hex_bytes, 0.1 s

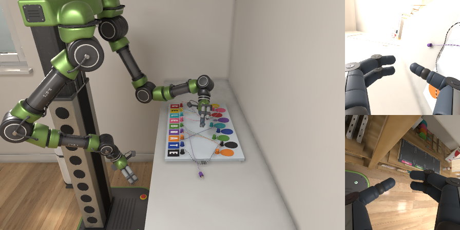R -195 854 867, 58 72 -37, 20 -57 -80, 26, tips 0 -22 129, 12 21 130, -12 21 131. L 131 601 980, -8 15 -98, -10 98 16, 25, tips 0 22 129, 12 -20 131, -12 -20 131. Base. Camera 1629, -1 50 87, 100 3 0

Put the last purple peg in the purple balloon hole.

800800800800800800CB58008008008008008008008008007FE81685279486F8A7CBA800800800800800800800800800800800800
